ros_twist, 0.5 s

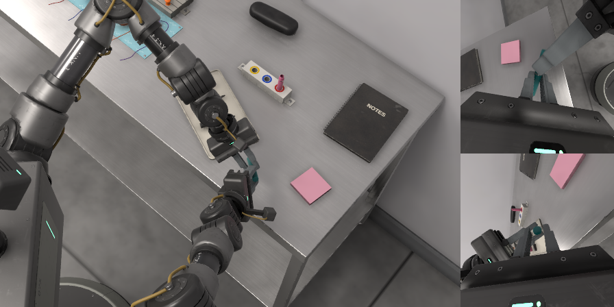R 579 239 965, 42 77 -48, 13 -58 -80, 25. L 580 274 949, 50 -31 -81, -86 -32 -41, 14. Camera 408 -462 2326, 8 49 -87, 100 -7 5

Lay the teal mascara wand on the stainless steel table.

right_twist: {linear: {x: -0.003, y: -0.002, z: 0.000}, angular: {x: 0.03, y: -0.11, z: -0.16}}
right_gripper: {position: 0.000}
left_twist: {linear: {x: 0.000, y: 0.000, z: 0.000}, angular: {x: 0.00, y: 0.00, z: 0.00}}
left_gripper: {position: 0.000}
